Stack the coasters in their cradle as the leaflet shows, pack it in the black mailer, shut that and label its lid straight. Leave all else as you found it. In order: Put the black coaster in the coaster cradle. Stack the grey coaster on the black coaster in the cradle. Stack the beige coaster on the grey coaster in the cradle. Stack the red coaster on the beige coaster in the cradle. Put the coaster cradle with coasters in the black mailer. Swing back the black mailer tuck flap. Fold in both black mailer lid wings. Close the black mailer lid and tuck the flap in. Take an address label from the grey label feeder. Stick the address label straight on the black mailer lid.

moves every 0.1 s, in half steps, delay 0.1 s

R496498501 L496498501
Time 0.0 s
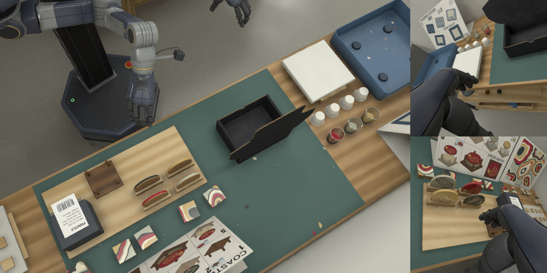C569 R466756371501600501492501400096t515488623i521606624m504606625r487607622l472604602e426743451 L526748453500600497413502549096t515512623i521394624m504394625r487393622l472396602e502744531

hold
Li501500500r500511501l500502501
R497500499 Li502500500m501500500r500542494l502524507
Li502500500m502500500r502564467l506554496
Lr503552448l507561468
Lr502524456l504538454
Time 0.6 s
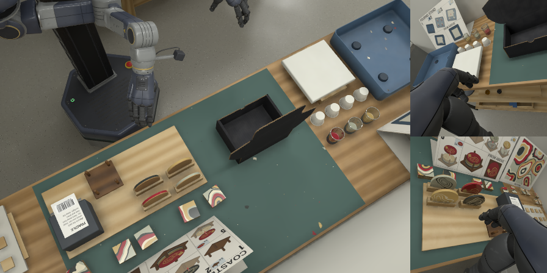C569 R467756371501600501492501400096t515488623i521606624m504606625r487607622l472604602e426743451 L526748453500600497413502549096t515512623i523395624m505394625r488449603l476437606e502744531

Ll502512463
Lr500500495l500500483
Lr500499495l501500494
Lr500499496
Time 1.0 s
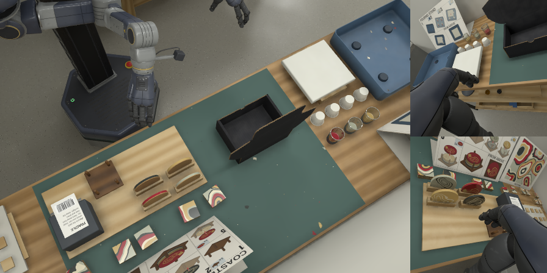C569 R467756371501600501492501400096t515488623i521606624m504606625r487607622l472604602e426743451 L526748453500600497413502549096t515512623i523394624m506394625r490461570l479461562e502744531

Ri501500500r500489501l500498501
Ri502500500m501500500r500458494l502476507
Rm502500500r502436467l506446496
Rm502500500r503449447l507439468
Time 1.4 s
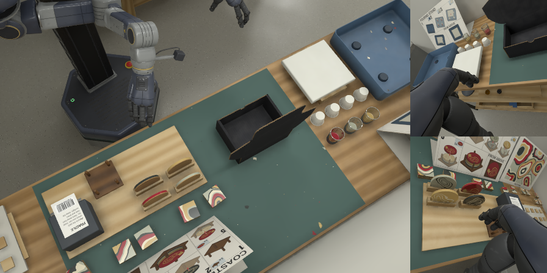C569 R467756371501600501492501400096t515488623i522605624m504606625r487591622l472598605e426743451 L526748453500600497413502549096t515512623i523394624m506394625r490460567l479461559e502744531

Ri501500500r502476456l504462454
Rl502488463
Rl500500483
Rr500501495l501500494
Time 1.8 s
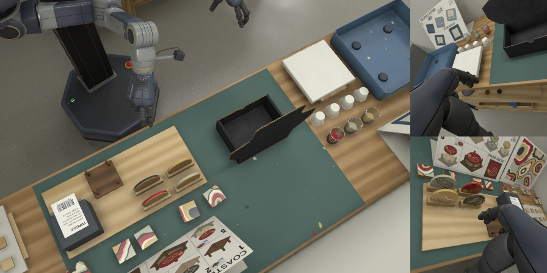C569 R467756371501600501492501400096t515488623i524605624m506606625r490539571l478539565e426743451 L526748453500600497413502549096t515512623i523394624m506394625r490460567l479461559e502744531

Rr500500498 B503503499
Rr500500498 B510510495
Rr500500499 B520519490
B529528485
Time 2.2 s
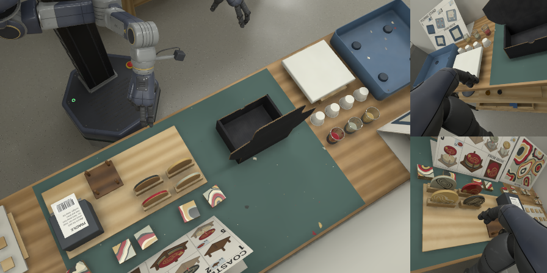C569 R467756370501600501491501400096t515488623i524605624m506606625r490540568l479539560e429743450 L527748453501600497413502549096t515512623i523394624m506394625r490460567l479461559e505744530

L508504498 B536535482
B541539479
B543541478
B543541478
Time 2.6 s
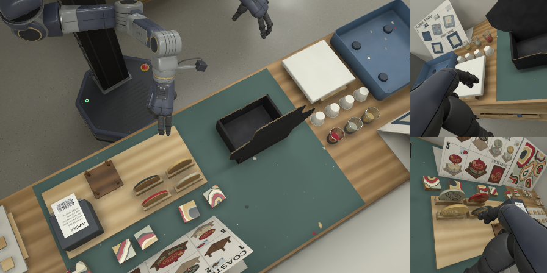C569 R483756363501600501486501401096t515488623i524605624m506606625r490540567l479539559e448743445 L548748442500600497416502554096t515512623i523394624m506394625r490460567l479461559e528744520

B540539480
B535534482
B528527486
B519518490
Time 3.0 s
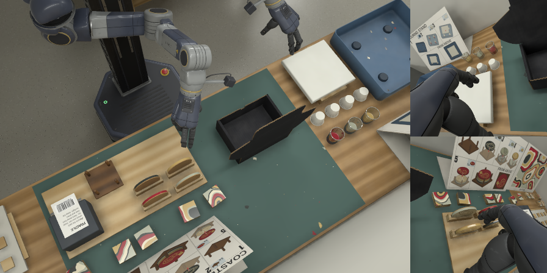C569 R501756354501600501480501402096t515488623i524605624m506606625r490540567l479539559e470743438 L570749428500600497419501559096t515512623i523394624m506394625r490460567l479461559e555744508

B509509495
hold
R493496504
hold
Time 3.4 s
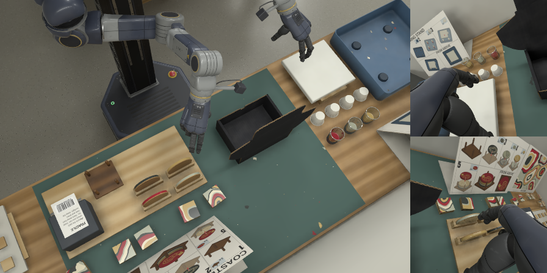C569 R505756351501600501478501402096t515488623i524605624m506606625r490540567l479539559e477743436 L576748424500600498420501561096t515512623i523394624m506394625r490460567l479461559e563744504

hold
hold
hold
hold
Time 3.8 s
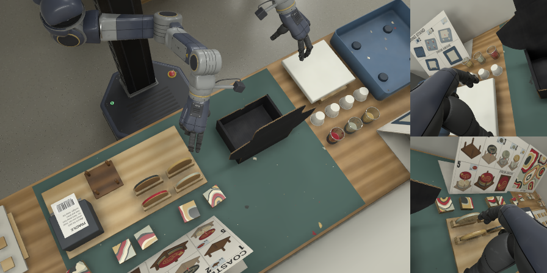C569 R505756351501600501478501402096t515488623i524605624m506606625r490540567l479539559e476743436 L576748424500600497420501560096t515512623i523394624m506394625r490460567l479461559e563744504

hold
hold
R496500499 L496498499t500499500i501502501m500501500
R489500493496500495500 L486500488499502503500t500491501i501512501m500509500e502486499
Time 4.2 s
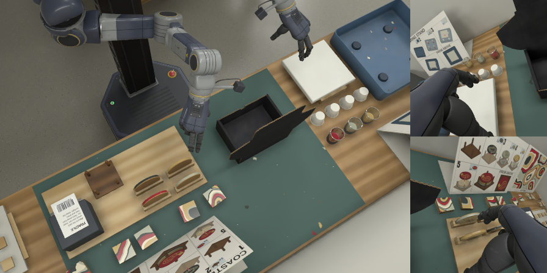C569 R505756351501600501478501402096t515488623i524605624m506606625r490540567l479539559e477743436 L576748424500600497420502561096t515512623i523394624m506394625r490460567l479461559e563744504

R480498483493498490500 L471500473497504503500t500488501i500514501m500512500e504476501
R464496471488496483500 L448498455494506506500t500486501i500512500m500512500e511482480
R450496461483496478500 L431500438492510509500t500489500i500510499m500512500e516496451
R444498454480496475500 L423502427491510511500t500488500i500511500m500512500e517498438
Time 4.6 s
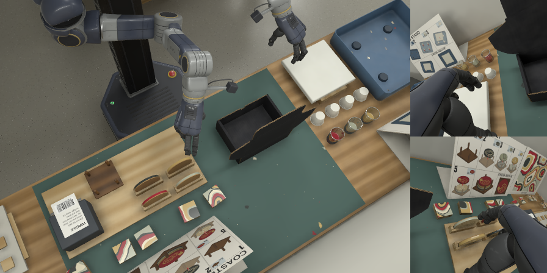C569 R501756347508600495479497402096t515488623i524605624m506606625r490540567l479539559e476746437 L570749418497600495422501563078t515500624i524409626m506405625r490460567l479461559e564740502

R443498451478496471500 L423502426489510512500t500487500i500512500m500512500
R440496449478496471500 L421502426489512512500t500487500i500513500m500512500
R440496449478496471500 L421502426491512511500t500489500i500512500m500512500
R441498451478496471500 L422502424491510511500t500491500i500505500m500511500e504496424
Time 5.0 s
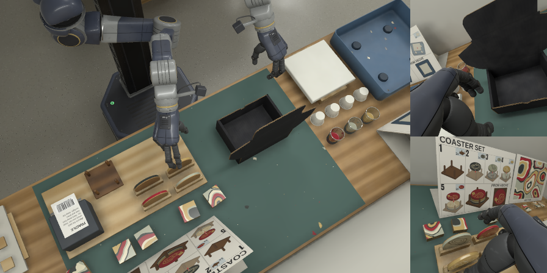C569 R490755336529594481481486403096t515488623i524605624m506606625r490540567l479539559e474752437 L552749402488599488428499569049t515485624i524423625m506420625r490460567l479461559e567740487

R441498451479496473500 L422502424489510512500t500498500i500504500m500505500e498498425
R438498454482496474500 L421502426489510512500t500497500m501503500e493500425
R433498458482498474500 L421502426488510510500t500499500e489502424
R422496470485498479500 L421504426490510509500t500492498i499504499m500505498r500500498l500499499e488506426
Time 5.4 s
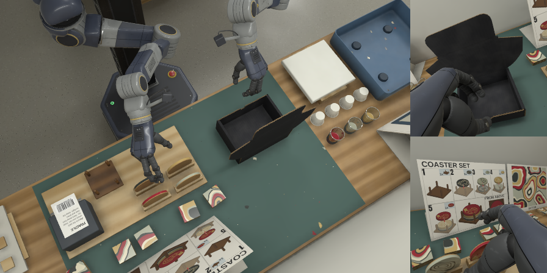C569 R478754324548582468480475405096t515488623i524605624m506606625r490540567l479539559e473757431 L535750385478596483434498575034t515479624i524430625m506429625r490460567l479461559e567740470

R409494484490498486500 L421506426490510509500t500498500i500501500m500501500r500500499l500499500e481506424
R400494493493498490500 L423510426492508509500i500499500e473516420
R396494496495498491500 L421516428494506506500m500498501l500500501e467518420
R394496497496500493500 L421518428495506506500e461514422
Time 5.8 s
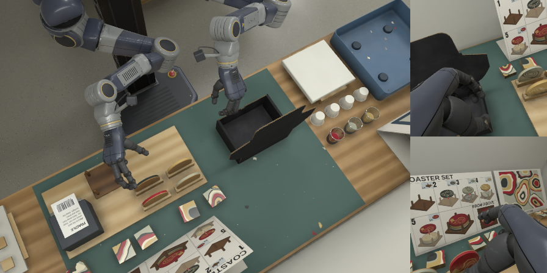C569 R459753320557572462478469408096t515488623i524605624m506606625r490540567l479539559e472761419 L517752368470593479439498579028t515475624i523432625m506432625r490460566l479460559e562741452

R395496499496500495500 L423520427495504504500e459506427
R399496498496498495500 L423520427495504504500e455500430
R405496498496498493500 L423520427495504506500e453504435
R429496499 L423520427494504506500e447504437
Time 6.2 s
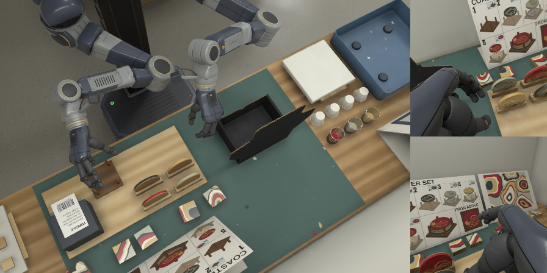C569 R436752319561569460477467409096t515488623i524605624m506606625r490540567l479539559e468759399 L500756352465591478443498582030t515476624i524430625m506431625r490460566l478461560e553742436

R454498502497500499500 L423520427493504504500e444502440
R480498502 L426520429495504504500e441500443
R494498502499500498500 L426518431495504506500e438502448
L428518430495504506500e433506452
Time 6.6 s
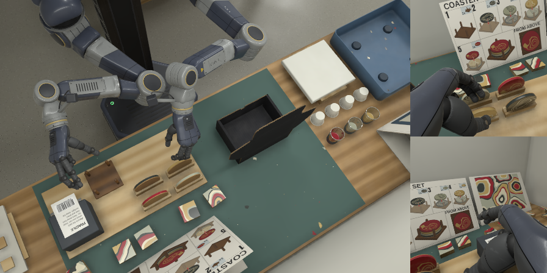C569 R425752319562567459477465409096t515488623i524605624m506606625r490540567l479539559e463757388 L482761335461589476445499584030t515476624i524430625m506431625r490460566l478461560e540742423

L432518435495504504500e435502457
L447512451495502504500
L468506470
L488502487
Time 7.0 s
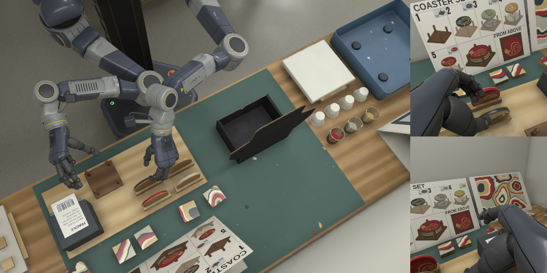C569 R425752319563566459476466409096t515488623i524605624m506606625r490540567l479539559e463757388 L467765321458587475448499585030t515476624i524430625m506431625r490460566l478461560e525743413

L497498499498500501500
hold
hold
R499498503
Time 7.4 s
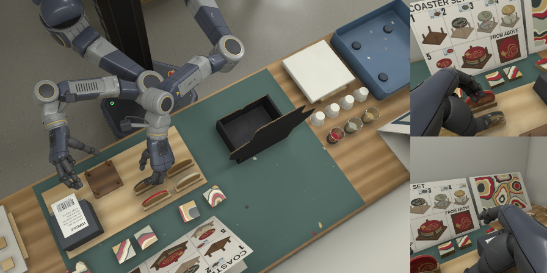C569 R425752319563566459476466409096t515488623i524605624m506606625r490540567l479539559e463757388 L466765319457587474448500585030t515476624i524430625m506431625r490460566l478461560e524743412

hold
hold
L501498504
hold
L501498504
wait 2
Re492522502
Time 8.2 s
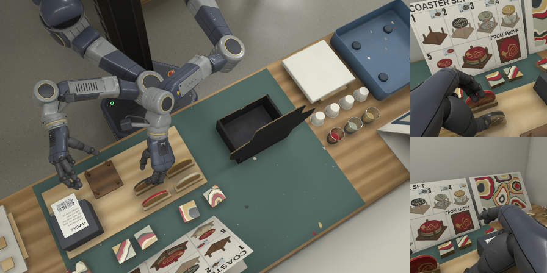C569 R425752319563566459476466409096t515488623i524605624m506606625r490540567l479539559e463757387 L466765320457587474448500585030t515476624i524430625m506431625r490460566l478461560e525743413

Re473558502
Re457580503
Re449582503
Re443576505
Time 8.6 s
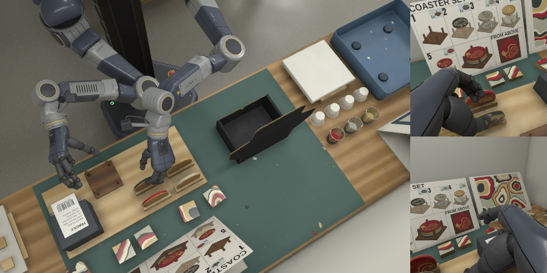C569 R425752319562566459476466409096t515488623i524605624m506606625r490540567l479539559e458767388 L466765320457587474448500585030t515476624i524430625m506431625r490460566l478461560e525743413

Re439570504
Re435564506
Re433558506
Re433550506
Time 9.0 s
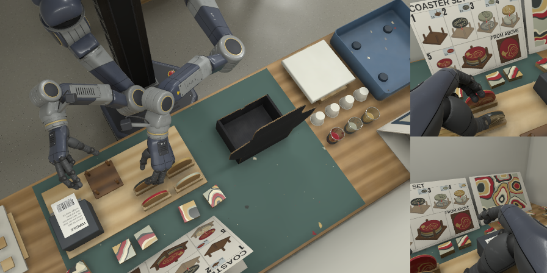C569 R425752319563566459476466409096t515488623i524605624m506606625r490540567l479539559e444783389 L466765320457587474448500585030t515476624i524430625m506431625r490460566l478461560e525743413

Re433542506
Re433536506
Re435532507
Re437526507
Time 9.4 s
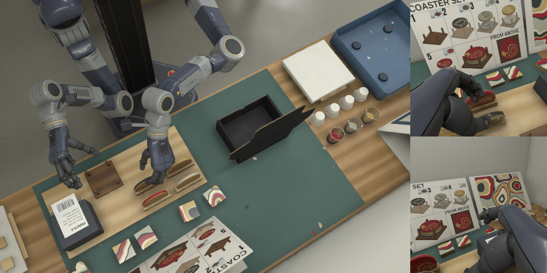C569 R425752319563566459476466409096t515488623i524605624m506606625r490540567l479539559e429793390 L466765320457587474448500585030t515476624i524430625m506431625r490460566l478461560e525743413

Re439520506
Re441516506
Re452512507
hold
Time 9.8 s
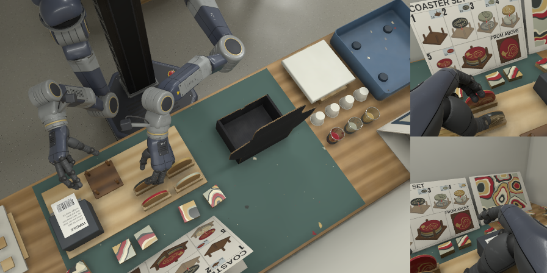C569 R425752319563566459476466409096t515488623i524605624m506606625r490540567l479539559e416798391 L466765320457587474448500585030t515476624i524430625m506431625r490460566l478461560e525743413

hold
hold
hold
hold
Le496508499
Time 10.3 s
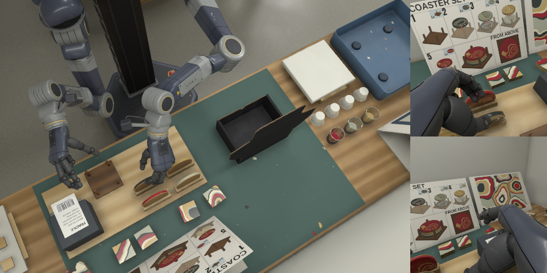C569 R425752319563566459476466409096t515488623i524605624m506606625r490540567l479539559e413798392 L466765320457587474448500585030t515476624i524430625m506431625r490460566l478461560e525743413

Le485534500
Le475550499
Le468550499
L501498502e467548502
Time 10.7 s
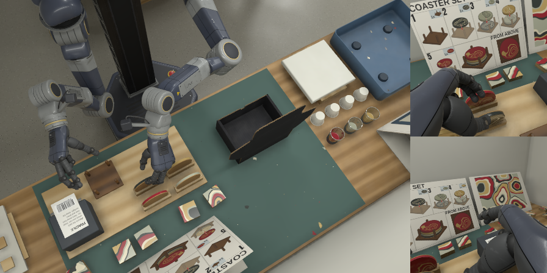C569 R425752319563566459476466409096t515488623i524605624m506606625r490540567l479539559e413798392 L466765320457587474448500585030t515476624i524430625m506431625r490460566l478461560e522749413

Le463546501
Le461542502
Le459538502
Le459534504
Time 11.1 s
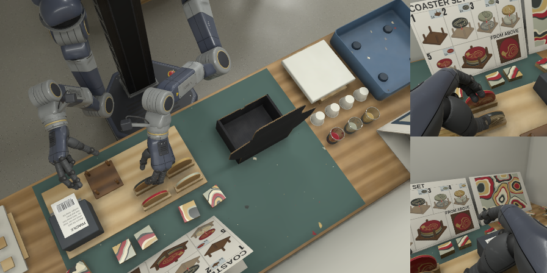C569 R425752319563566459476466409096t515488623i524605624m506606625r490540567l479539559e413798392 L466765320457587474448500585030t515476624i524430625m506431625r490460566l478461560e514759413

Le468524504
hold
hold
hold
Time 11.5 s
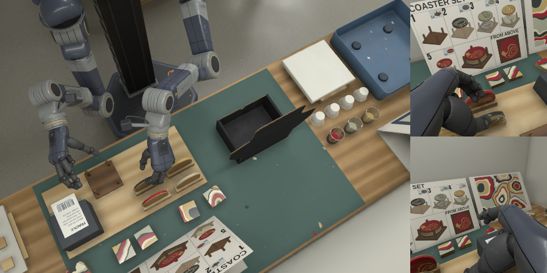C569 R425752319563566459476466409096t515488623i524605624m506606625r490540567l479539559e413798392 L466765320457587474448500585030t515476624i524430625m506431625r490460566l478461560e507764413

L501510504t500494500i500504500m500505500
L503526503
L504546505t500494500i500504500m500505500
L504560505t500495500i500504500m500505500
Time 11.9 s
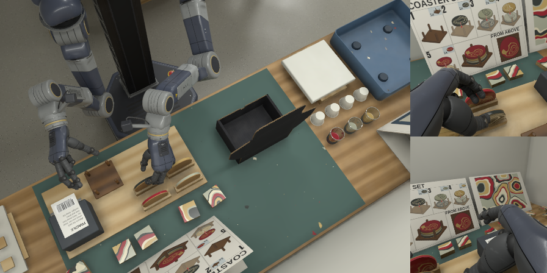C569 R425752319563566459476466409096t515488623i524605624m506606625r490540567l479539559e413798392 L466768320457587474448500585023t515472625i524433625m506434625r490460566l478461560e507765414

L501562504t500496500i500504500m500505500
L501554504t500496500i500504500m500505500
L501538504t500495500i500505500m500505500
L501522502i500505500m500504500
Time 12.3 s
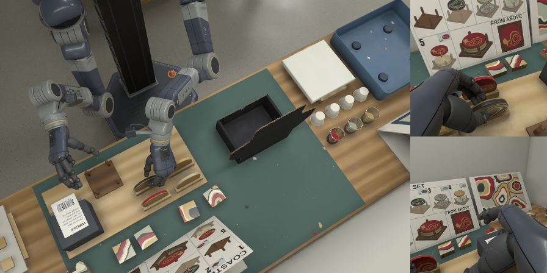C569 R425752319563566459476466409096t515488623i524605624m506606625r490540567l479539559e413798392 L466781320457587474448500585012t515467625i524438625m506440625r490460566l478461560e508773419

L501510502i500505500
Lt500496498i500501499m500503498
Lt501488496i499503498m499506497r500500498l501500498
Lt501485494i499504497m499507496r500500497
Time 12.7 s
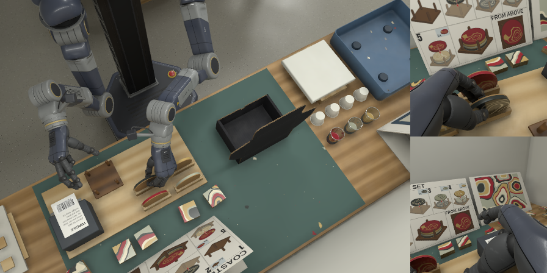C569 R425752319563566459476466409096t515488623i524605624m506606625r490540567l479539559e413798392 L466784320457587474448500585006t515464625i524443625m506443626r490460566l478461560e508774420

Li499505498l501500497
Lt502486494i499506498m500508496r500500497
R501498504 Lt502483494i499507498m500510496r500500497l501500498
R506498505 L501488504t502482493i499508497m500510495l500500498
